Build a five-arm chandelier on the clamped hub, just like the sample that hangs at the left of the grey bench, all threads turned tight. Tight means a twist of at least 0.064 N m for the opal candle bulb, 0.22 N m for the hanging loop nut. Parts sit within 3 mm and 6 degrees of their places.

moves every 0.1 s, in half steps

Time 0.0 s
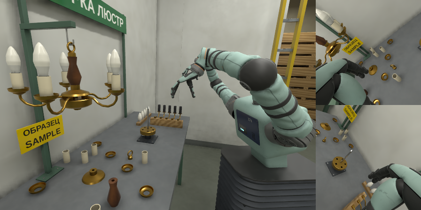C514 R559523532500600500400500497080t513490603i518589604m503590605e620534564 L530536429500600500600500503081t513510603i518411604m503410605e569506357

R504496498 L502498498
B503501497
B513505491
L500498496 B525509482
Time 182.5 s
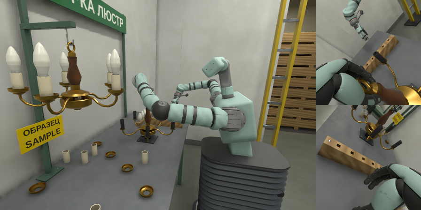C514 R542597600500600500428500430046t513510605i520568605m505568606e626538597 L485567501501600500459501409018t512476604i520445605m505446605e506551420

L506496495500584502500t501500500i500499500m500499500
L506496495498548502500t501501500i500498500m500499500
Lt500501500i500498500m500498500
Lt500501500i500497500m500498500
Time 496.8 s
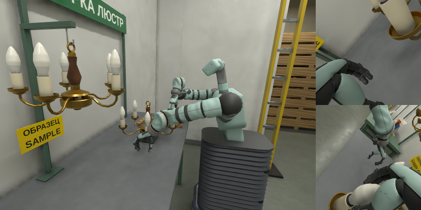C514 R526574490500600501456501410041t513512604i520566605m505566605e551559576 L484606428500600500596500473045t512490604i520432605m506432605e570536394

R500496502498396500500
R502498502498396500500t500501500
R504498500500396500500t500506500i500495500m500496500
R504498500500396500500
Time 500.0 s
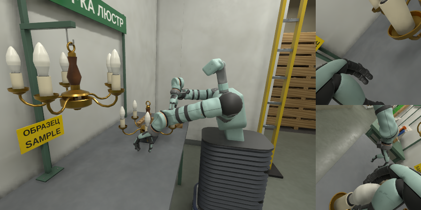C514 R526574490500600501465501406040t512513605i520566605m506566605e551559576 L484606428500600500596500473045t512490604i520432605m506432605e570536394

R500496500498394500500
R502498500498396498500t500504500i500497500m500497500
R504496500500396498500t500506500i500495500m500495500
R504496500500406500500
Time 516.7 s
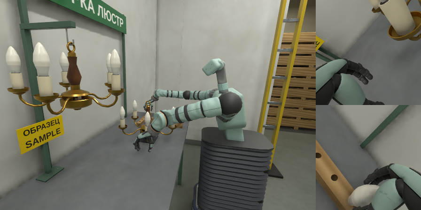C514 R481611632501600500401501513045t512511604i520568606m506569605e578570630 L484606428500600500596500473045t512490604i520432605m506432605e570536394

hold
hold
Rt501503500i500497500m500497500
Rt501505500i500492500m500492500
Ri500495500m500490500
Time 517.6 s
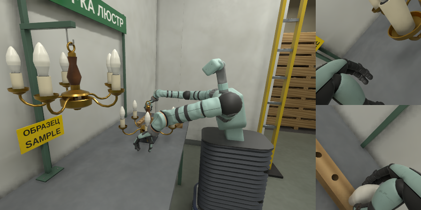C514 R480611632500600500401500513031t513516605i520560606m506560606e577570630 L484606428500600500596500473045t512490604i520432605m506432605e570536394

Rt501510498i499495498m500495498
Rt501517496i499492498m499492497
Rt501519495i499491498m499491497
Rt501519495i499490498m500490497
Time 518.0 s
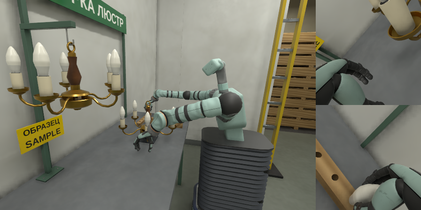C514 R480611632500600500401500513028t513518604i520559605m505559605e577570630 L484606428500600500596500473045t512490604i520432605m506432605e570536394

R504492500m500490497
R504484500
R502476500
R502470500t501517496
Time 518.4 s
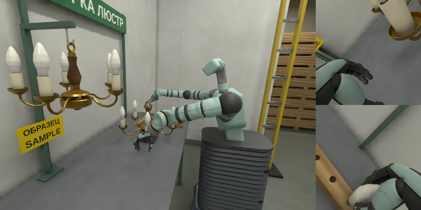C514 R480608632500600500401500513027t513518604i520558605m505558605e577569630 L484605428500600500596500473045t512490604i520432605m506432605e570536394

R504470500t501516496i499491498m500491497
R504476500i499492498
Rt501515497m500492498
R502494502t501514497i499493499m500493498
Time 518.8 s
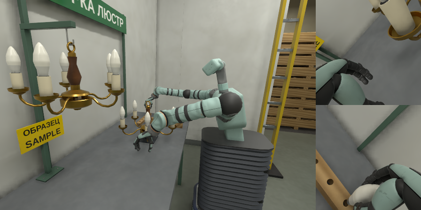C514 R481605632500600500401500513028t513518604i520558605m505558605e577567630 L484606428500600500596500473045t512490604i520432605m506432605e570536394

hold
R504496500t501513497i499494499
Rt501512497m500494498
Rt501511498
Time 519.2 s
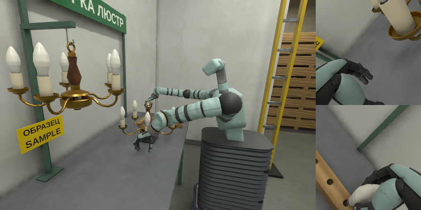C514 R481604632500600500401500513028t513517604i520558606m506558605e577567630 L484606428500600500596500473045t512490604i520432605m506432605e570536394

R504496498t500510498i499495499m500495499
R505492489498496500500t501511498
R508488477498490500500t501512498
R516478456500482500500
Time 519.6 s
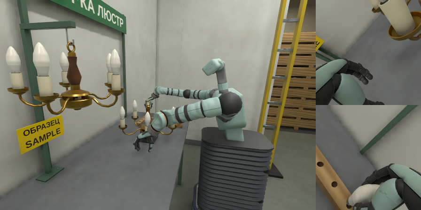C514 R481603628500600500400500508028t513517604i520558606m506559606e578567631 L484606428500600500596500473045t512490604i520432605m506432605e570536394

R521470435500474502500
R524464423500468500500
R527460417500464500500t501510498m499494498
R529456412498462500500
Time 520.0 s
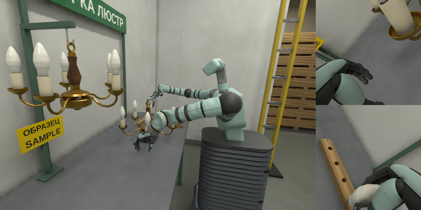C514 R487596611499600501401500483028t513517604i520558606m505559606e580566633 L484606428500600500596500473045t512490604i520432605m506432605e570536394

R529456412498462498500t501509498e493482495
R529454412498462498500m500495498
R529452414498462500500t500510498
R529450414498462500500t500512497i499494498m500494498
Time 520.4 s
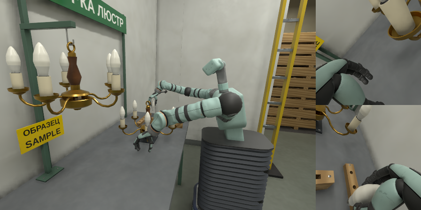C514 R492586592499600500410499457028t513517604i520558606m505558605e579562632 L484606428500600500596500473045t512490604i520432605m506432605e570536394

R529448416498462498500t500514497i499493498m500493498
R529448416498462498500t501515497
R527448417498462500500t501517496i499492498m500492497
R527450417500462500500t501518496
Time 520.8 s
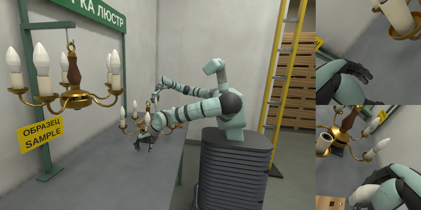C514 R498575574500600500426500433028t513517604i520558605m505558605e574557627 L484606428500600500596500473045t512490604i520432605m506432605e570536394

R529452414500462500500
R529458412498464500500t501517496
R527464413498464500500
R527472411498464500500
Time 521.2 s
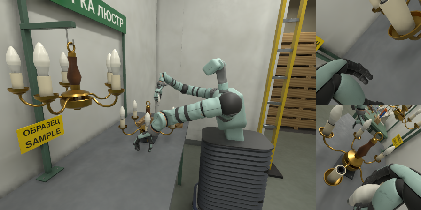C514 R504567554500600499447499415028t513518604i520558605m505558605e567553619 L484606428500600500596500473045t512490604i520432605m506432605e570536394

R527482413500464498500t501515497
R524494425500470498500
R522502439498476500500i499493499m500493498
R516504458498482500500
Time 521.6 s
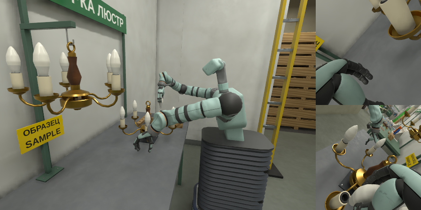C514 R508567538501600499467500406028t513517604i520558605m505558605e561553610 L484606428500600500596500473045t512490604i520432605m506432605e570536394

R512502477498490500500t501515497
R507500489t501514497
Rt501512498i499494498m500494498
Rt501511498i499495498
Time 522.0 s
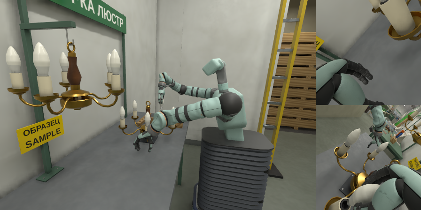C514 R509567536501600499469499405028t513517604i520558605m506558605e559553608 L484606428500600500596500473045t512490604i520432605m506432605e570536394

Rt501510498m500495498
Rt501511498
Rt501514497i499494499m500493498
R502496504t501517496i499492499m499492498
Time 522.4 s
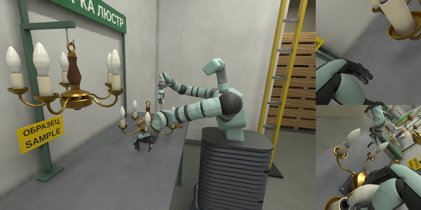C514 R509567536501600499469499405028t513517604i520558605m506558605e560553608 L484606428500600500596500473045t512490604i520432605m506432605e570536394

R503496506t501518495i499492498
Rt501517496
R504498502t501515497
Rt501514497i499493498m500493497
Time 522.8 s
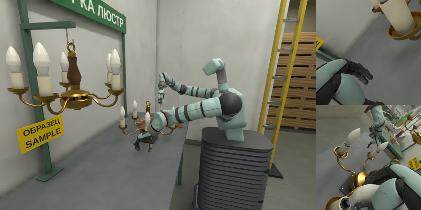C514 R509567536501600499469499405028t513518604i520558605m505558605e560553608 L484606428500600500596500473045t512490604i520432605m506432605e570536394

Rt501513497
R502498502500498502500i499494499
R504502500503498506500t501514497
R504508500t501516497i499493499m500493498
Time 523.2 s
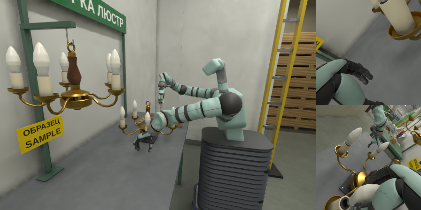C514 R509568536498600500470499405028t513517604i520558605m505558605e560554608 L484606428500600500596500473045t512490604i520432605m506432605e570536394

R504514502500500502500t501516496i499492498m500492498
R502518502
R502518502t501515497m500492498
R504512502t500514497i500493498m500493497
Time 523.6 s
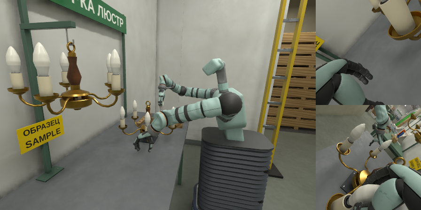C514 R509573536498600500470499405028t513518604i520558605m505558605e560557609 L484606428500600500596500473045t512490604i520432605m506432605e570536394

R504504502t500513498i500494499m500493498
Rt500512498m500494498
hold
Rt500511498
R502498502500504500500t500510498i499495499m501495498
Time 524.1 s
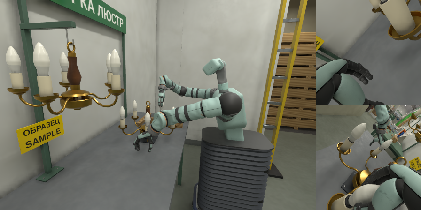C514 R509573536498600500470499405028t513517605i520558606m505558605e560557609 L484606428500600500596500473045t512490604i520432605m506432605e570536394

R502496502500514500500t500509498i499496499
R502496502500524498500t500508498
R502496502500528498500
R502496504500532498500t501511498i499495499m499494498
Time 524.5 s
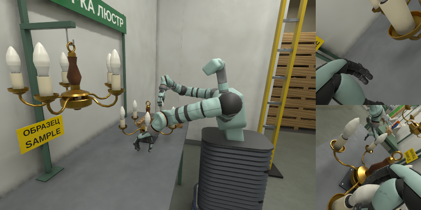C514 R509573536499600500456500410029t512517604i520558605m506559605e561556611 L484606428500600500596500473045t512490604i520432605m506432605e570536394

R502496504500536498500t502515497i499493498m499492498
R502496502500552500500t502517496i499492498m499491497
R502496502500578500500
R504496502500596500500
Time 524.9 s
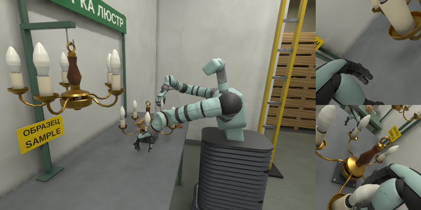C514 R509573536500600500423501436028t513518604i520558605m505558605e563549613 L484606428500600500596500473045t512490604i520432605m506432605e570536394

R504496502500604500500t501516496
R504494500500604500500e493426452
R504494500500604500500
R504496502500604500500t501515497m500492498
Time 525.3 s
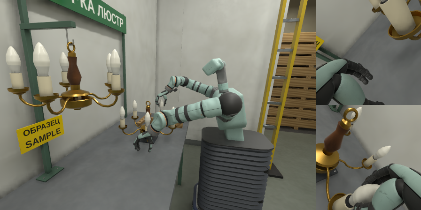C514 R509573536501600499400501510028t512518604i520558605m505558605e562532604 L484606428500600500596500473045t512490604i520432605m506432605e570536394

R504496502502606500500
R504496500502606500500t501508499i499496499m500496499
R504496500502606500500t500501500i499500500m499500500
R504494500502580500500t500499500i500501500m500501500
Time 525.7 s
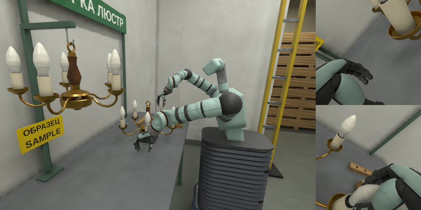C514 R509573537500600499438501579029t512517604i520558605m505559605e563516581 L484606428500600500596500473045t512490604i520432605m506432605e570536394

R504494500502538502500t500499500i500502500m500502500
R504496502500488500500t500498500i500502500m500502500
R504498502500438498500t500497500i500503500m500502500e489532568
R504498502500410500500t500496500i500506500m500505500
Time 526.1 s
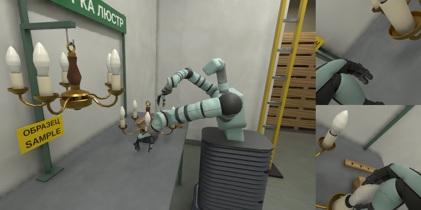C514 R509573536501600500434500575034t512515604i520561605m505562606e563517582 L484606428500600501596500473045t512490604i520432605m506432605e570536394

R502498502498404500500t501498500
R502496502498402500500i500503500
R502498502500402500500
R502498502500402500500
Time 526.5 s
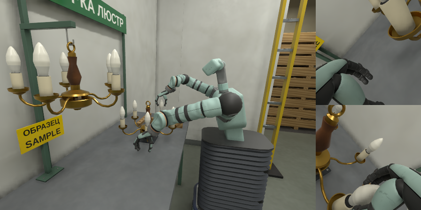C514 R509573536501600500401500511040t513513604i520566605m505566606e562531603 L484605428500600501596500473045t512490604i520432605m506432605e570536394

R502498502498402500500
R502498502498402500500e500588540
R502498502500402500500
R502500502500402498500
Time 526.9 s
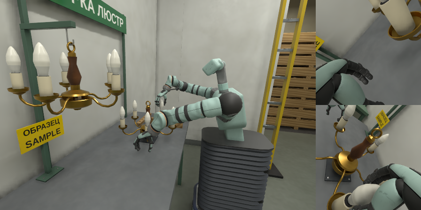C514 R509573537500600501419501441041t513513604i520566605m505566606e563548612 L484605428500600500596500473045t512490604i520432605m506432605e570536394

R502500500498402498500
R502498500498402500500
R502498502498402500500
R502496502500402500500t500506500i500495500m501494500
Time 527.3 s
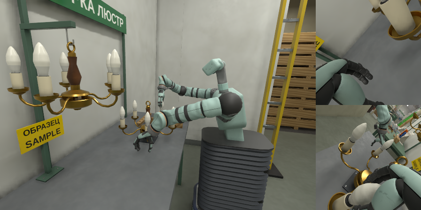C514 R509573537500600500481500402041t513513604i520566606m505566606e559557607 L484606428500600500596500473045t512490604i520432605m506432605e570536394

R504496500500402500500
R504498500500424500500i500494500m500494500
R504498500500464502500t500501500i500499500m500499500
R504496502502514502500t500507498i499496499m500496498
